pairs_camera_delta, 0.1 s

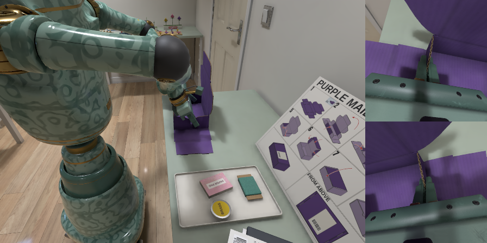R 53 6 809, 49 69 53, 7 57 -82, 3. L 55 -112 984, 72 56 42, 4 58 -82, 2. Base. Camera 505, -1 -82 -58

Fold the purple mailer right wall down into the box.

R: position x=+1 y=+0 z=+1 rotation rx=+0.0 ry=-0.1 rz=+0.0 grip=+2 | L: position x=+0 y=+5 z=+2 rotation rx=-0.3 ry=+0.4 rz=-0.1 grip=-2 | base forward=+0 left=+0 turn_left=+0.0
